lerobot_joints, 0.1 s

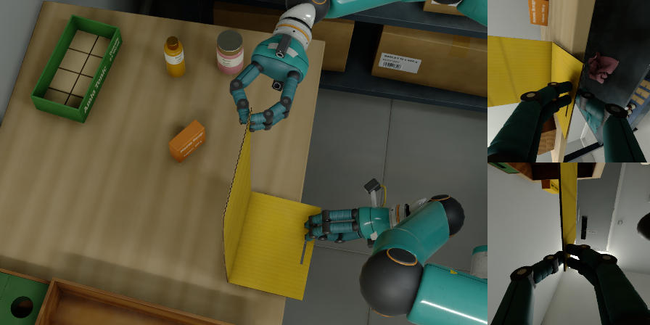R joints 87 56 -40 82 -35 41 24, 636 -25 1128, 22 98 1, -97 22 -5, 0, tips 0 -12 143, 12 3 145, -12 3 145. L joints 119 21 -118 116 -151 105 -34, 515 24 827, 92 15 -36, -35 -6 -93, 0, tips 0 13 145, 12 -2 145, -12 -2 144. Torso joints 399. Base. Camera 551 533 2180, 7 -42 -91, -98 -17 0
{"right_j1.pos": 86.9, "right_j2.pos": 56.0, "right_j3.pos": -39.7, "right_j4.pos": 82.3, "right_j5.pos": -34.8, "right_j6.pos": 40.8, "right_j7.pos": 24.0, "right_grip.pos": 0, "right_thumb_x.pos": 0.0, "right_thumb_y.pos": -11.5, "right_thumb_z.pos": 143.3, "right_index_x.pos": 11.5, "right_index_y.pos": 2.7, "right_index_z.pos": 144.7, "right_middle_x.pos": -11.5, "right_middle_y.pos": 2.5, "right_middle_z.pos": 144.7, "left_j1.pos": 119.3, "left_j2.pos": 21.2, "left_j3.pos": -118.0, "left_j4.pos": 115.8, "left_j5.pos": -151.4, "left_j6.pos": 104.8, "left_j7.pos": -34.3, "left_grip.pos": 0, "left_thumb_x.pos": 0.0, "left_thumb_y.pos": 13.3, "left_thumb_z.pos": 144.5, "left_index_x.pos": 11.5, "left_index_y.pos": -2.3, "left_index_z.pos": 144.5, "left_middle_x.pos": -11.5, "left_middle_y.pos": -2.1, "left_middle_z.pos": 144.3, "t1.pos": 399.2, "forward.pos": 0.0, "left.pos": 0.0, "turn_left.pos": 0.0}

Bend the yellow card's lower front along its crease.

{"right_j1.pos": 86.0, "right_j2.pos": 49.8, "right_j3.pos": -33.6, "right_j4.pos": 74.6, "right_j5.pos": -37.6, "right_j6.pos": 50.1, "right_j7.pos": 3.1, "right_grip.pos": 0, "right_thumb_x.pos": 0.0, "right_thumb_y.pos": 14.9, "right_thumb_z.pos": 126.9, "right_index_x.pos": 11.5, "right_index_y.pos": -18.7, "right_index_z.pos": 131.8, "right_middle_x.pos": -11.5, "right_middle_y.pos": -18.7, "right_middle_z.pos": 131.7, "left_j1.pos": 119.4, "left_j2.pos": 21.6, "left_j3.pos": -117.6, "left_j4.pos": 115.8, "left_j5.pos": -150.7, "left_j6.pos": 103.8, "left_j7.pos": -34.9, "left_grip.pos": 0, "left_thumb_x.pos": 0.0, "left_thumb_y.pos": -17.9, "left_thumb_z.pos": 123.5, "left_index_x.pos": 11.5, "left_index_y.pos": 17.4, "left_index_z.pos": 133.9, "left_middle_x.pos": -11.5, "left_middle_y.pos": 15.9, "left_middle_z.pos": 134.3, "t1.pos": 399.1, "forward.pos": 0.0, "left.pos": 0.1, "turn_left.pos": 0.0}
